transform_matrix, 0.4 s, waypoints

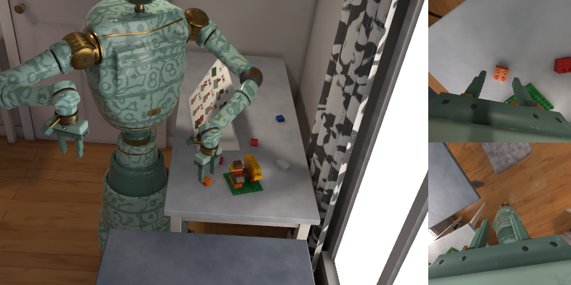R 303 -399 310, 0 0 -100, -81 -59 0, 45. L 393 90 46, 0 0 -100, -21 98 0, 58. Base. Camera 1481 -813 1265, -61 52 -60, 60 79 7
right matrix: 0.590 -0.807 -0.002 0.303 -0.807 -0.590 0.000 -0.399 -0.001 0.001 -1.000 0.310; gripper: 0.045
left matrix: -0.979 -0.206 -0.001 0.393 -0.206 0.979 0.002 0.090 0.001 0.002 -1.000 0.046; gripper: 0.058
base: 0.000 0.000 0.000

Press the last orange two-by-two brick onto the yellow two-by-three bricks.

right matrix: 0.590 -0.807 0.004 0.303 -0.807 -0.590 0.001 -0.400 0.001 -0.004 -1.000 0.310
left matrix: -0.979 -0.205 -0.001 0.393 -0.205 0.979 0.001 0.092 0.000 0.002 -1.000 0.036
base: 0.000 0.000 0.001
